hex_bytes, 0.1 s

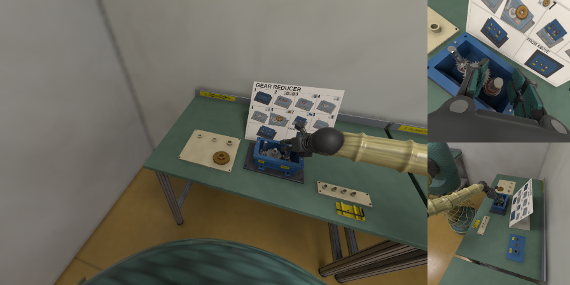R 333 553 519, -5 76 64, 100 0 8, 50. Base. Camera 668, 0 72 70, 100 0 0

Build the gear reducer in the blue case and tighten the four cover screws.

8717F977E8008008008DF800800800
